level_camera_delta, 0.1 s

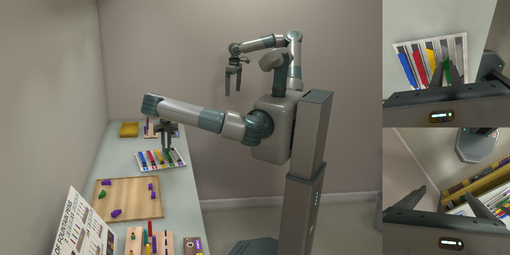R 259 583 2022, 0 100 0, -56 0 -83, 128. L -137 834 1722, 0 100 0, 95 0 30, 19. Base. Camera 886, 0 38 93, 100 0 0

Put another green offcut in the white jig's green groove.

R500500500500500500500 L501513498501500500481 B500500500
